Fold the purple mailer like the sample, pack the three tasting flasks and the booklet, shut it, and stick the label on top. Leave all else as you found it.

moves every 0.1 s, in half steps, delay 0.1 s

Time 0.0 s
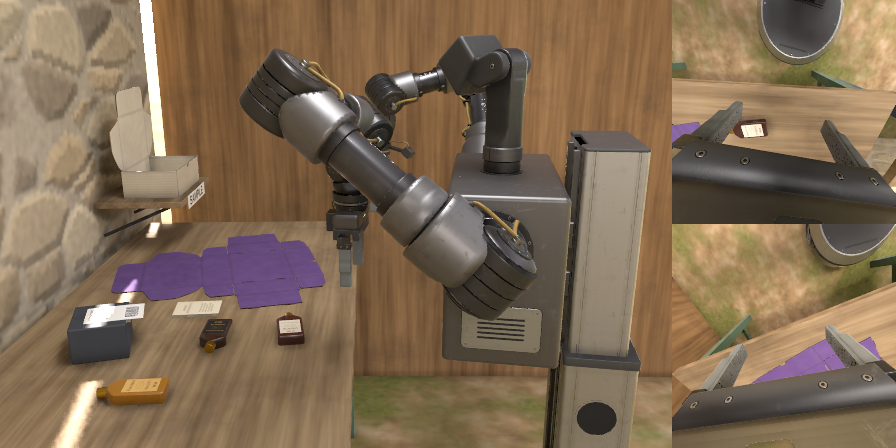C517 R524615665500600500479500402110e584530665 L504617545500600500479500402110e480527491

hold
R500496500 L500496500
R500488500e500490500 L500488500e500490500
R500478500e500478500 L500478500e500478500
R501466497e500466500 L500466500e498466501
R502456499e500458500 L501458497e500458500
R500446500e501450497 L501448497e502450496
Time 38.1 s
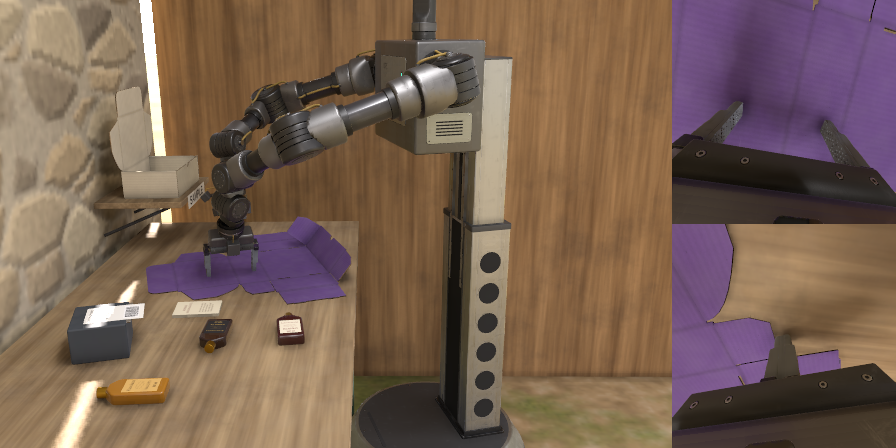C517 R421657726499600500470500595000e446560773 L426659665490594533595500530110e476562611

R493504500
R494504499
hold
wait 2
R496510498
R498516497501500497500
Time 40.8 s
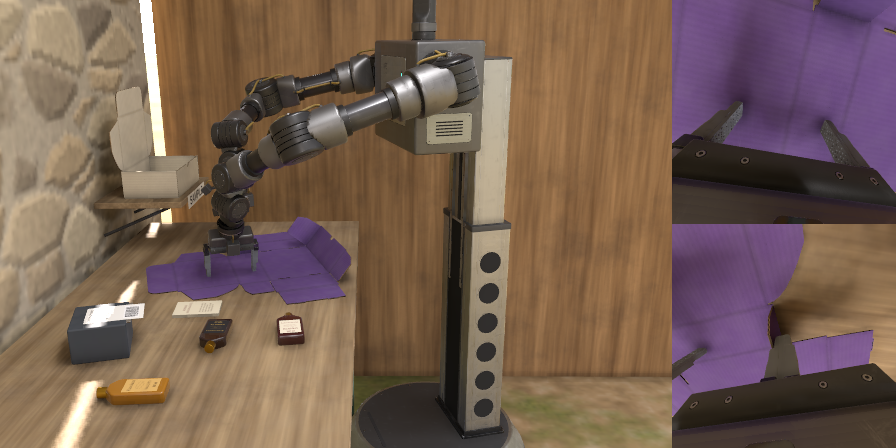C517 R427647704500600501470500595000e443554754 L426659665490594533595500530110e476562610

R508532466
R506536469 L500518500
R503536476
R502536482
R501530490
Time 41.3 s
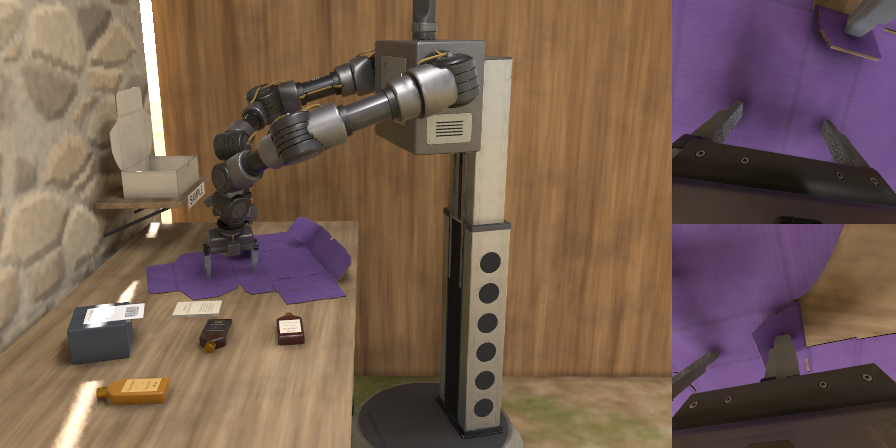C517 R430655696501600501470500595000e445559747 L426659665490594533595500530110e476562611

R500526493 L499518498
R498516497
R497508499
R496490505
R492468513
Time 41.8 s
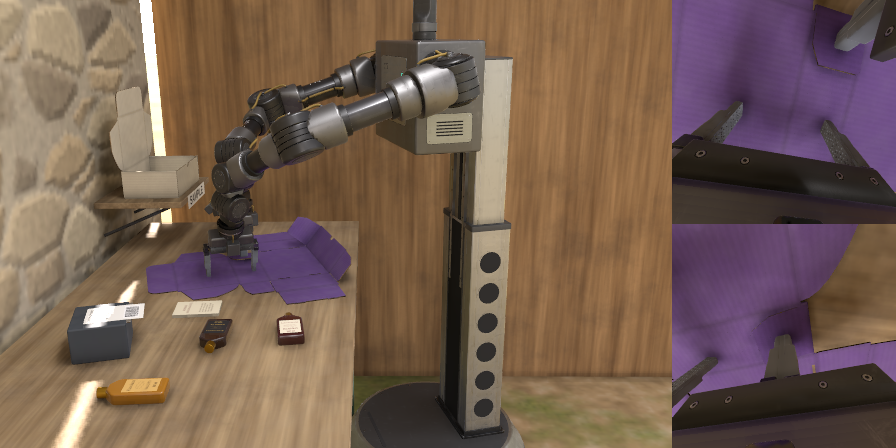C517 R430657695500600500470500595000e446561746 L426659665490594533595500530110e476562611

R487454528
R485454539
R482464548
R477478549499500503500
R458490542494500521500
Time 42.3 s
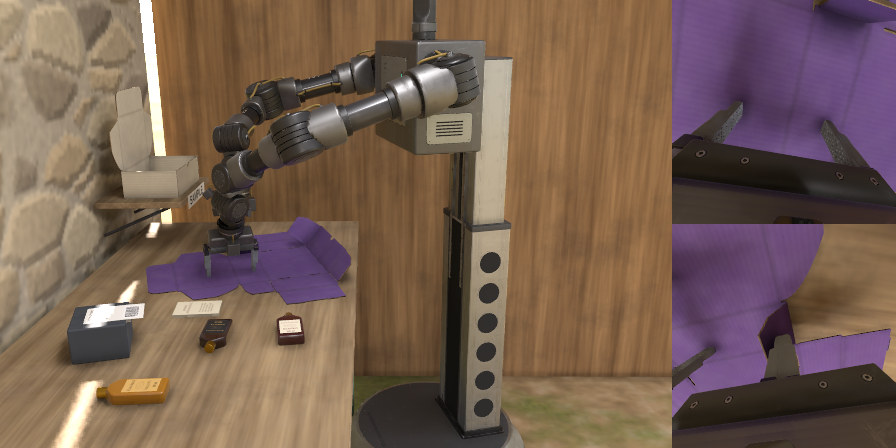C517 R427648704500600500470500595000e443553757 L426659665490594533595500530110e476562611

R439500531488500539500
R416514525483500550500
R400526524484500552500
R391538520486500548500
R392542515486500541500
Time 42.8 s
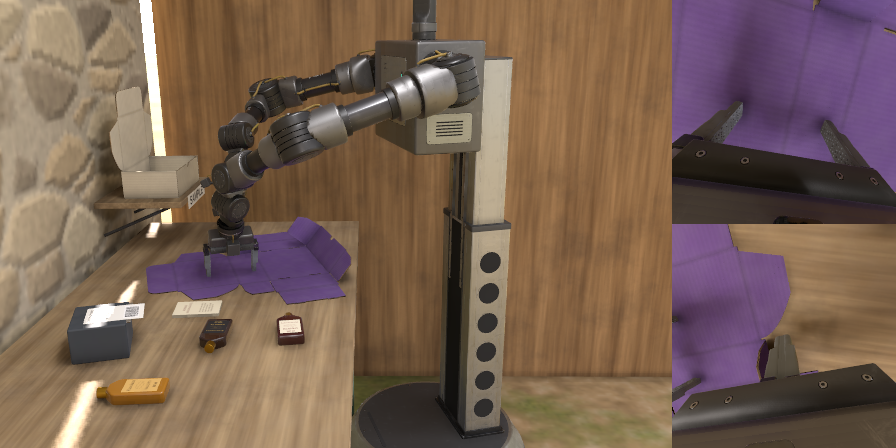C517 R406651712462592488470500595000e446558773 L426659665490594533595500530110e476562610

R410538512490500531500
R435526510494500523500
R465514505
R484506501499500506500
R495504496
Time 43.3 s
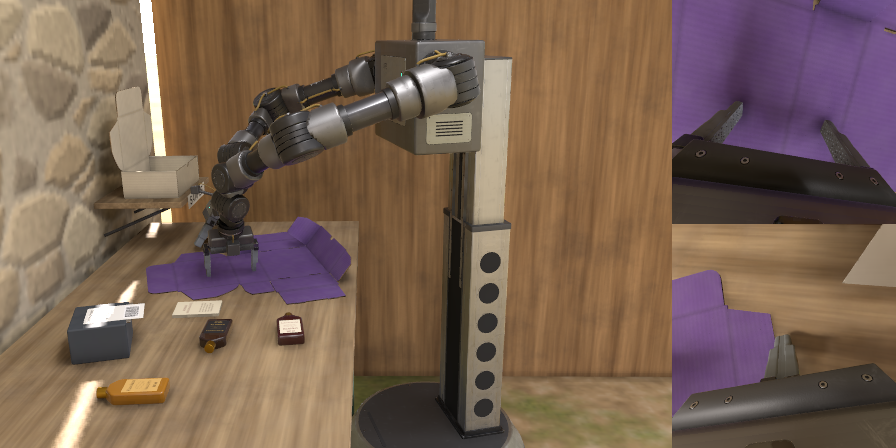C517 R392656714447584484470500595000e448563775 L426659665490594533595500530110e476562611

hold
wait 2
R497504499
R499506498
hold
hold
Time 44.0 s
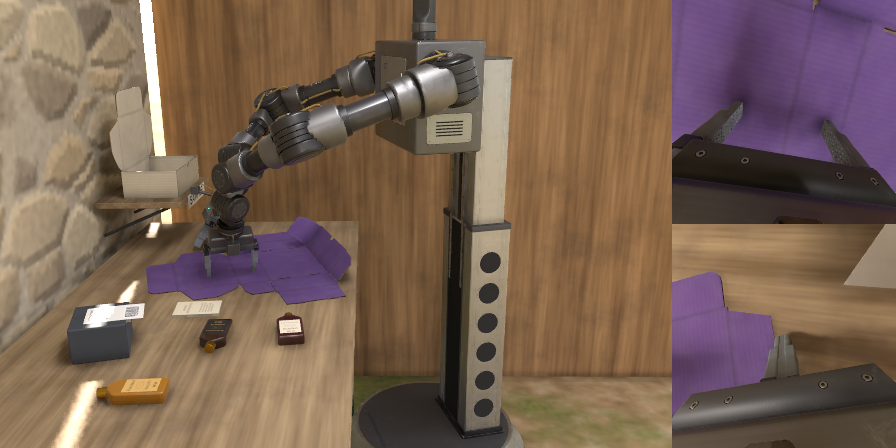C517 R393656714447583484470500595000e448564775 L426659665490594533595500530110e476562611

hold
R498508497
R499514496497500499500
R499518498
R497514499
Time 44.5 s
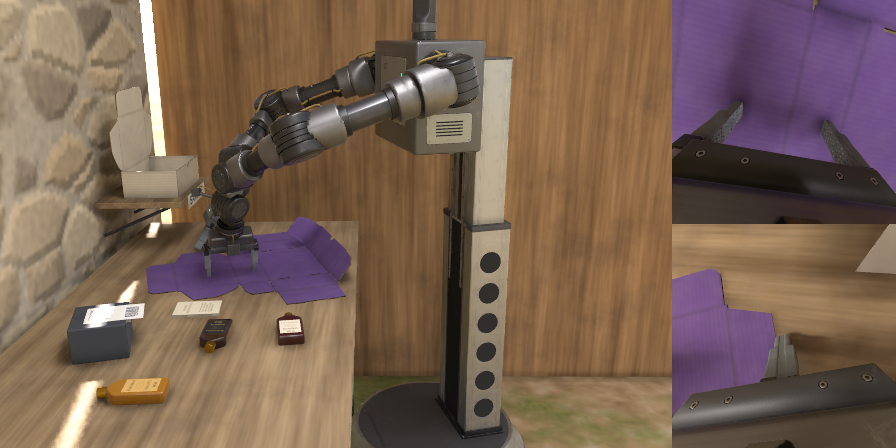C517 R393658713447583483470501595000e448565775 L426659665490594533595500530110e476562610

R499510491
R502504482
R501496483
R501486487
R500476486 L500518500
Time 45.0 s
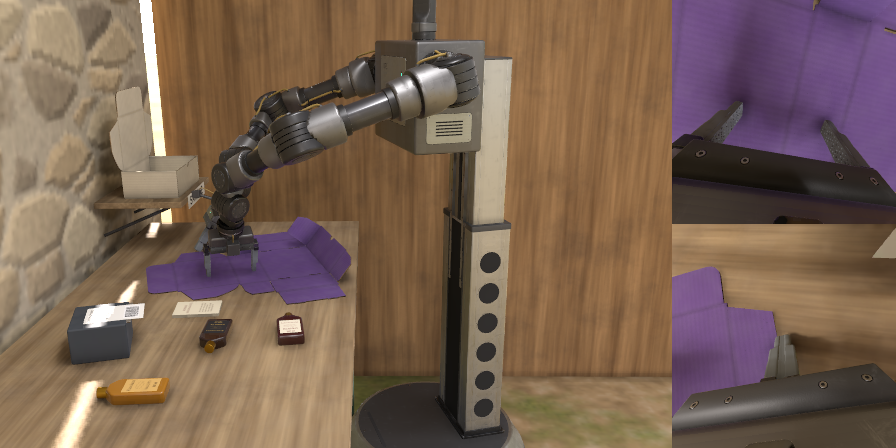C517 R393658712446583484471500596000e448565774 L426659665490594532595500530110e476562610

R502474484
R504474481
R504474478
R506472469
R507472464
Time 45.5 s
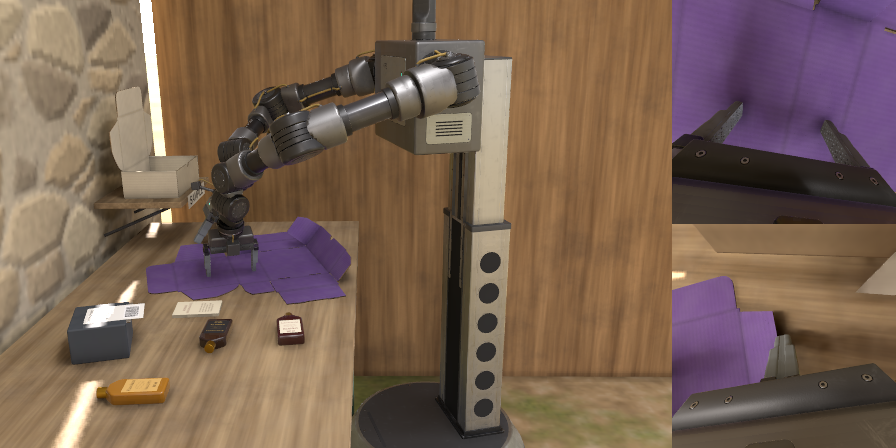C517 R394650710446583484471499596000e447561774 L426659665490594532595500530110e476562610

R509478460
R512486456
R513498448
R516506441
R514510445
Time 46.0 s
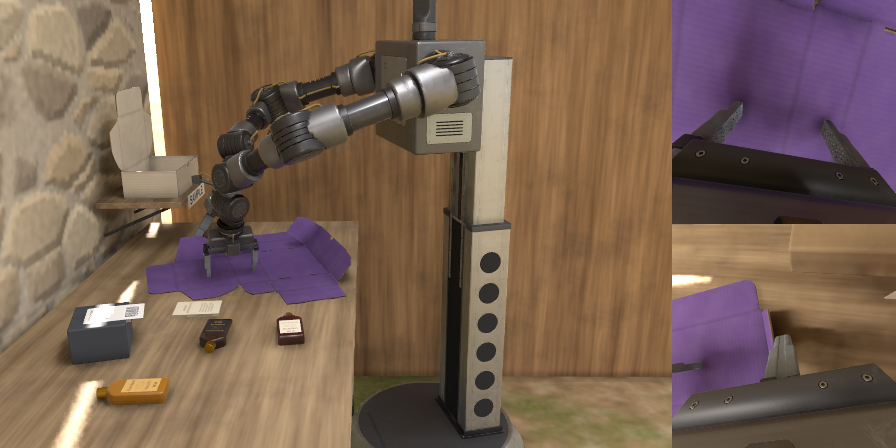C517 R397646700447583483470500596000e445560767 L426659665490594533595500530110e476562610

R513506448
R512512453
R509520460 L500518500
R507528464
R507534467
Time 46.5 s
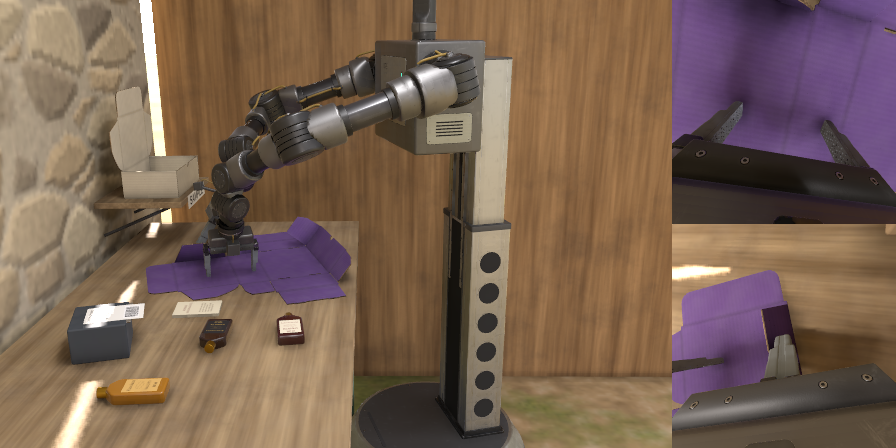C517 R401649688447583483470501595000e446564757 L426659665490594533595500530110e476562611

R505536475
R502538482
R501534490
R499528496
R498516497 L500518500
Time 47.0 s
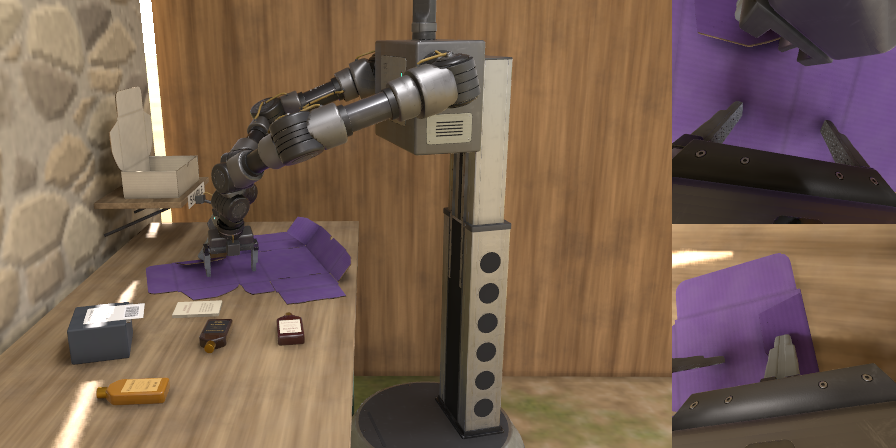C517 R402657684447583483470501595000e448569752 L426659665490594533595500530110e476562611

R497506499
R496488505
R494468513
R487454528e486462529
R483458540
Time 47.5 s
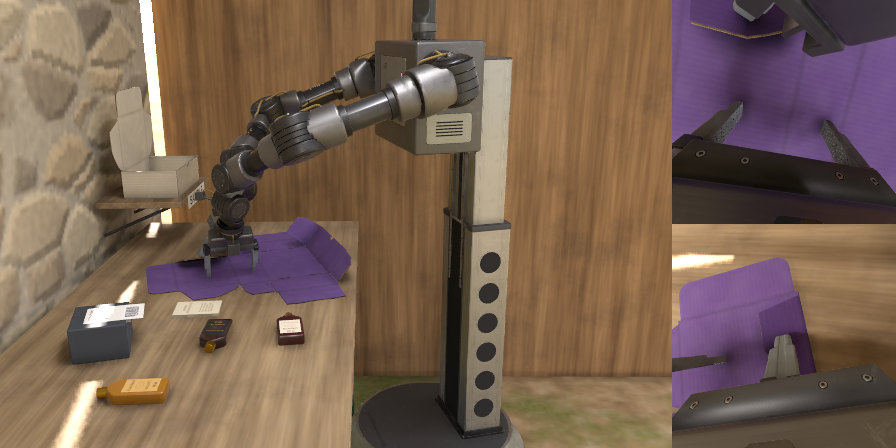C517 R401651687447583483470501595000e446565755 L426659665490594533595500530110e476562610

R482470548
R484480552
R492466549
R500448543
R502458525
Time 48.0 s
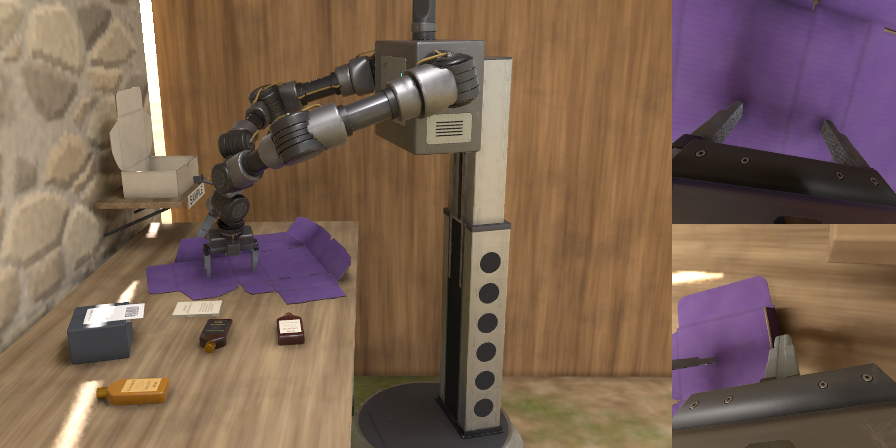C517 R400639700447583483470501595000e445557768 L426659665490594533595500530110e476562610

hold
hold
hold
hold
L500494500
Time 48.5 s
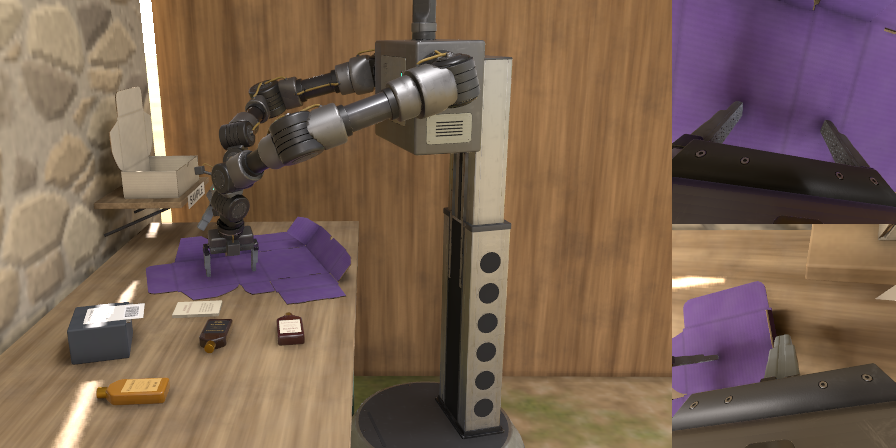C517 R400639700447583483470501595000e445556770 L426659665490594533595500530110e476562610

R499502498502496499524 L507470496500500500479
R507498486508476490500 L535446477
R520492472514454481540 L571434452503500501460
R526486463518442476533 L596432438506496501460
R528486462518440476540 L601440439508490497460
